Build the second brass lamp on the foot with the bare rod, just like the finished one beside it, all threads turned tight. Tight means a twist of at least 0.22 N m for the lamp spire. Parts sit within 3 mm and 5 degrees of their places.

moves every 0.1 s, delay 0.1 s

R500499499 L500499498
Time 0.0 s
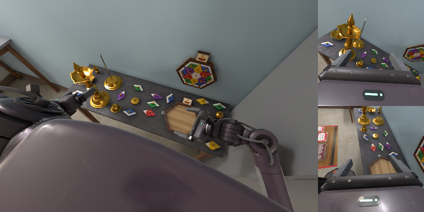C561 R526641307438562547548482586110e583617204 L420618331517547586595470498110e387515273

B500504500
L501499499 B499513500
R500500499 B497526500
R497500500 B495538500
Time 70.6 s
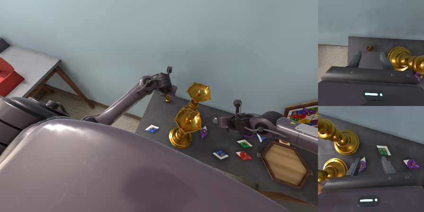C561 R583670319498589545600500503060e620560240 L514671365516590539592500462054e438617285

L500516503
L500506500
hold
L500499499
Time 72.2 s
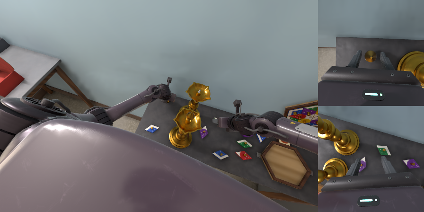C561 R583670319498589545600500503060e620560240 L517696371518590539592500460054e443615293

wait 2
L500499499500500500460
L500499499500500500460
L500499499500500500460
L499499499
L499499499500500500460
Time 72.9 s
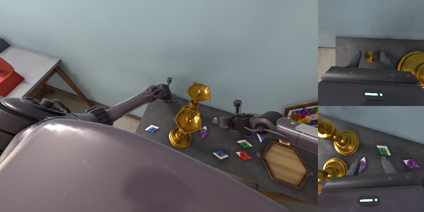C561 R583670319498589545600500503060e620560240 L517696371518590540592500460051e443615293

L499499499500500500463
hold
hold
Le505502498
Le507504494
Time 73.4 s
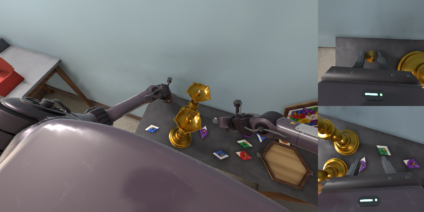C561 R583670319498589545600500503060e620560240 L517696371518590539592500460033e443615293

Le508505492
R500502499 L499496499
R500510499501498500500 L499488499
R497521500503496500500 L499476499501500500500
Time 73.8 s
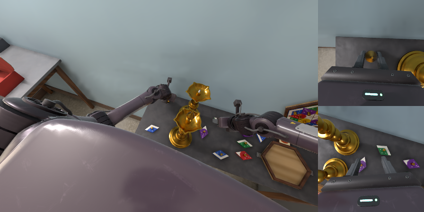C561 R583670319498589546600500503060e620560240 L517696371517590539592500460033e445617290

R490533504505492501500 L499463493
R480539508507489501500e486535507 L499454487500501500500
R466532513509487502500 L499449483500502500500e495504485
R456523517510487502500 L499448481500502500500e501506482
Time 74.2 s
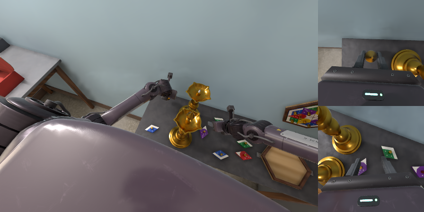C561 R579684321492586551599501514060e616570242 L517681368518590540591500459033e440617287

R451514520510488502500 L500448480500502500500e508507481
R455510517508490501500 L500449480500502500500
R467506513505493501500 L500449480499503500500
R481503507503496500500 L500448480499503500500
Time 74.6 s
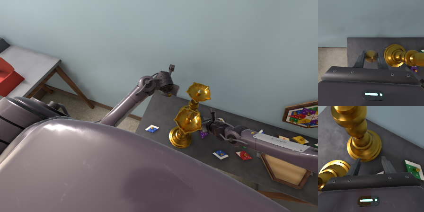C561 R560692330480578559595500532060e607581249 L517659360519590540590500456033e442620278

R492500502 L500448480500502500500
L502449479500502500500
L508450479500503501500e541498486
L517454480500503501500e532496498
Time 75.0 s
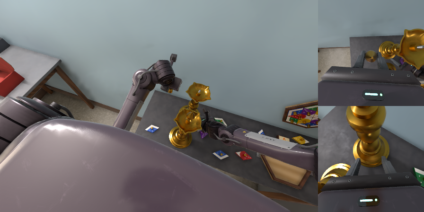C561 R555693332478577560594500535060e604583251 L517637352521590538588499453033e459623266

L531463481500502500500e524495511
L541476485500502499500e512495521
L547492490500502500500e505495528
L544503494500502500500e505494527
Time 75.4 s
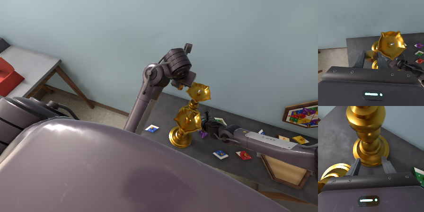C561 R555693332478577560594500535060e604583252 L529621344522590538586500450033e468621269

L532506496e505495519
L519504498500501499500e504496511
L507501498
hold
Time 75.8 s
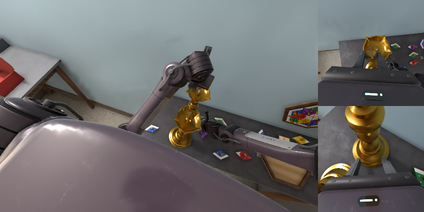C561 R554693332478577560594500535060e604583251 L543623342522590537585501448033e470619277

hold
hold
hold
hold
R499500500
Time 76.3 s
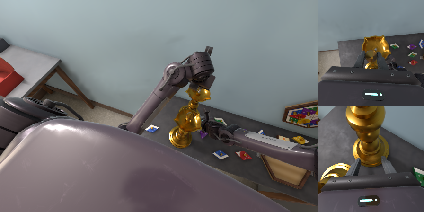C561 R555693332478577560594500535060e604583251 L544623342523590537585500448033e470619277

L499499499
R499499500
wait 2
L505499501500500499500
L511499503499500499500
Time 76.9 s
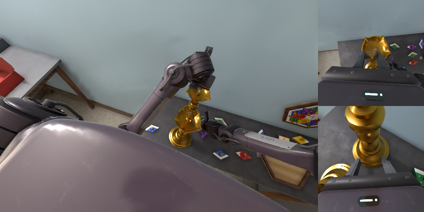C561 R555693332478577560594500535060e604583251 L544623342523590537585500448033e470619277

L515500504499500498500
R499500500 L516502504
R498504502 L510505503500500499500
R497508504 L502507501
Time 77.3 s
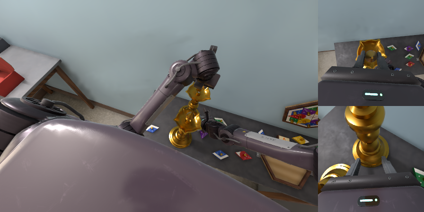C561 R554693332478577560594500535060e603583251 L550624344524590536585498448033e473617281

R496510505 L499507499
R496510504 L498507499
R498508501 L498506499
R500506500 L499505499
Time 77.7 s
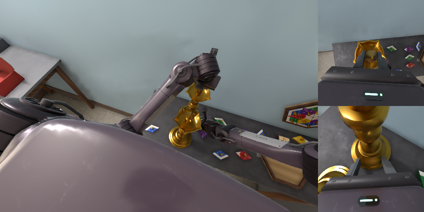C561 R554698334478577560594500535060e600586253 L551628345525590536585497448033e471617282

L499503499
R500504499
R500504499499500500500
hold
L499499500
hold
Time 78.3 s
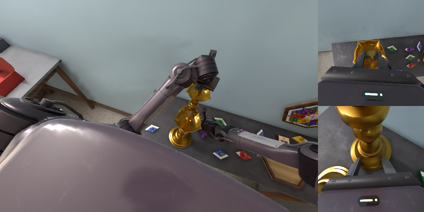C561 R554698335477576561594500535060e599587254 L551629345525590536585497448033e470618282

hold
hold
L499500500500500500522
hold
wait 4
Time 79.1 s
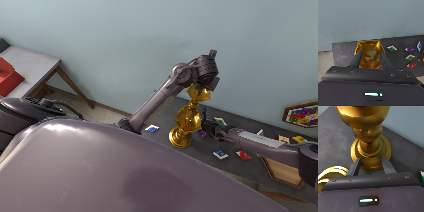C561 R554698335477576561594500535060e599587254 L551629345525590536585497448055e470618283

hold
L499499500503502498500
L499499499507504496500
L499499499510505494500
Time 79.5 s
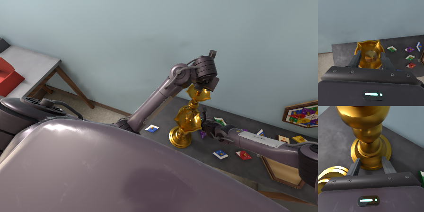C561 R553698335477576561594500535060e599587254 L551629345527588538584497446055e469618283

L499497500513506493500
L499497500512506493500
L499498499510505494500
L499499499506503496500
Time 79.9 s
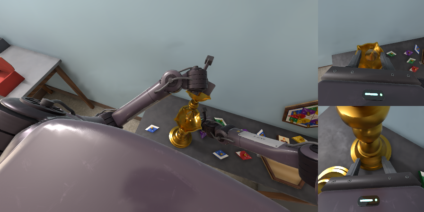C561 R554698335477576561594500535060e599587254 L551628345539577550579499439055e453617291

hold
L500500499
hold
hold
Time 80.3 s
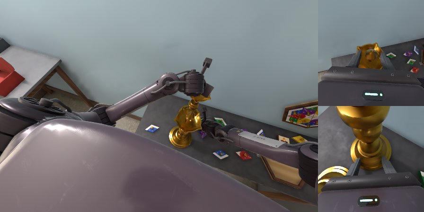C561 R554698335477576561594500535060e599587254 L551628345542574552578500438055e446615295

hold
hold
Le501495509
Le501490517
Le502488520
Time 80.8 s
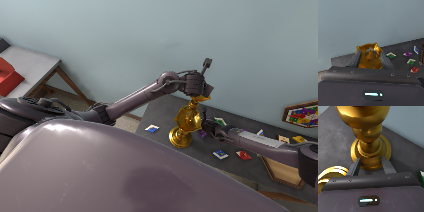C561 R554698335477576561594500535060e599587254 L551628345542574552578500438055e446614297

Le502487520
Le502485521
Le502482523
Le502479525
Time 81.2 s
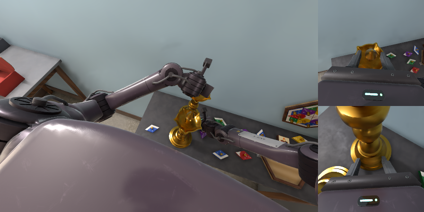C561 R554698335477576561594500535060e599587254 L551628345542574552578500438055e446608306

Le501476526
L500499500e501472526
Le502469526
Le502467525
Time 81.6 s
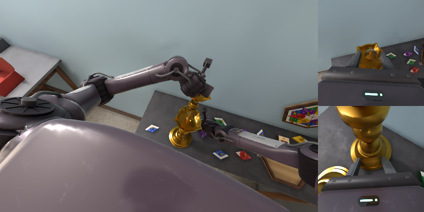C561 R554699335477576561594500535060e599587254 L551628345542574552578500438055e446598317

Le502466523
Le504464521
Le505463519
L500500499e507462517
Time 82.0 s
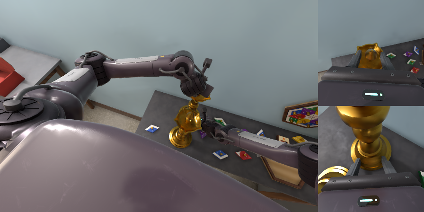C561 R554699335477576561594500535060e599587254 L551628345542574552578500438055e447583327

Le508461515
Le509461512
Le512460509
Le513459508
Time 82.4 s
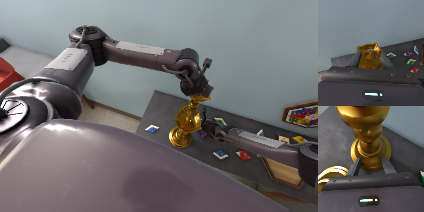C561 R554699335477576561594500535060e599587254 L551629345542574552578500438055e450566333

Le515460504
Le517459501
Le519459498
Le519464496
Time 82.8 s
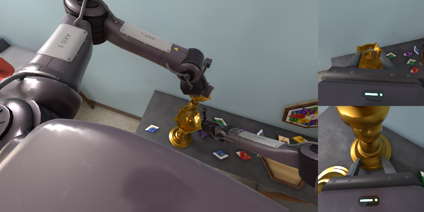C561 R554698335477576561594500535060e599587254 L551628345542574552578500438055e457548335

hold
hold
hold
hold
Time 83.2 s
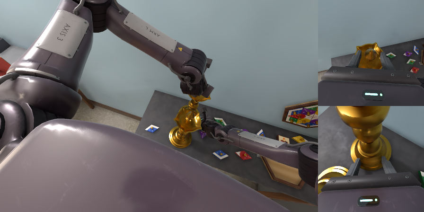C561 R554698335477576561594500535060e599587254 L551628345542574552578500438055e461538334

L499500501498497500500
L499500501496494501500
L499500500493491501500
L499501500491488501500e510500498
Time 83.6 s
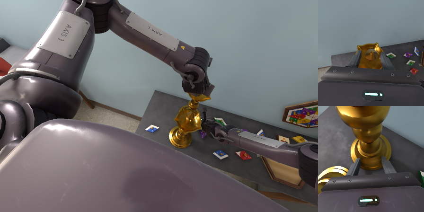C561 R554698335478576561594500535060e599587253 L551628345538577551582498443055e462539334

L499501500490487501500
L499500500490486501500
L498501500490486502500
L499500500490486502500
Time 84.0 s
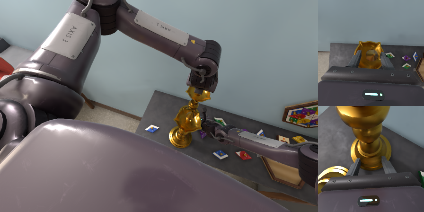C561 R554698335477576561594500535060e599587253 L551629345527585546592492461055e466540333

L499500499490486501500
L498501499490486501500
L498501499490486501500
L499500499490486501500
